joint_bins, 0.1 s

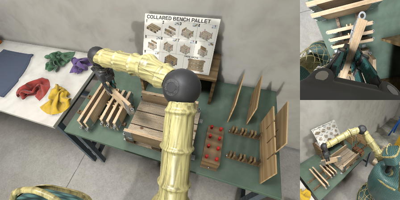R joints 135 12 53 86 -43 -75 9, 759 54 306, 0 0 -100, 68 -73 0, 18. Torso joints 458. Base. Camera 87 -257 1062, 60 9 -79, 1 -99 -11

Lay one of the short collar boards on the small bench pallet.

133 128 121 130 133 131 154 0 128 128 128 128
